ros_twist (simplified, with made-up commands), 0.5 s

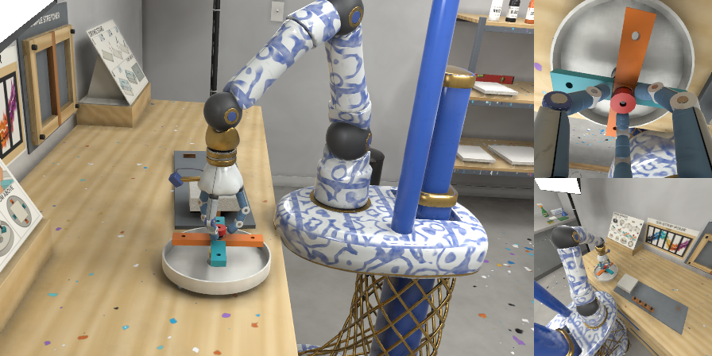R 369 255 957, -1 0 -100, -29 -96 0, 35, tips 0 -27 146, 22 13 146, -22 12 145. Base. Camera 357 1231 1475, -8 -92 -38, -100 5 8

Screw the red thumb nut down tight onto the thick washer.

twist: {linear: {x: 0.000, y: -0.001, z: 0.000}, angular: {x: 0.01, y: 0.00, z: 2.07}}
gripper: {position: 0.047}
thumb: {thumb_x: 0.000, thumb_y: -0.002, thumb_z: 0.002}
index: {index_x: 0.003, index_y: 0.001, index_z: 0.002}
middle: {middle_x: -0.002, middle_y: 0.002, middle_z: 0.001}
cmd_vel: {linear: {x: 0.000, y: 0.000}, angular: {z: 0.000}}
